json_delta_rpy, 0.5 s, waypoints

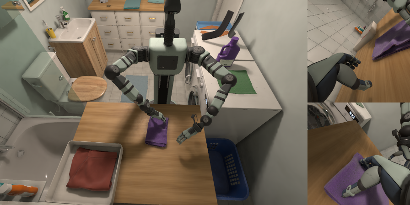R 432 -59 845, 0 -2 -100, 13 99 -1, 81, tips 13 -10 103, 18 89 104, 3 90 105, -10 90 102. L 606 99 896, 21 -33 -92, -49 78 -39, 57, tips 13 -4 104, 17 -75 105, 3 -75 105, -11 -74 102. Base. Camera 974 -80 1821, -58 -1 -81, -2 100 0

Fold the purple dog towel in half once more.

{"right": {"position": {"x": -31.1, "y": -3.9, "z": -1.6}, "rotation": {"roll": -0.4, "pitch": 0.1, "yaw": 2.2}, "thumb": {"thumb_x": 1.0, "thumb_y": -1.0, "thumb_z": 0.0}, "index": {"index_x": 0.8, "index_y": 1.2, "index_z": -0.7}, "middle": {"middle_x": 0.5, "middle_y": -1.4, "middle_z": 0.6}, "ring": {"ring_x": 0.1, "ring_y": -0.1, "ring_z": 0.0}}, "left": {"position": {"x": 0.1, "y": 0.0, "z": -0.2}, "thumb": {"thumb_x": 0.0, "thumb_y": 0.1, "thumb_z": 0.0}, "index": {"index_x": 0.0, "index_y": 0.1, "index_z": 0.0}, "middle": {"middle_x": 0.0, "middle_y": 0.1, "middle_z": 0.0}, "ring": {"ring_x": 0.1, "ring_y": 0.3, "ring_z": -0.2}}, "base": {"forward": -0.1, "left": -0.1, "turn_left": 0.0}}
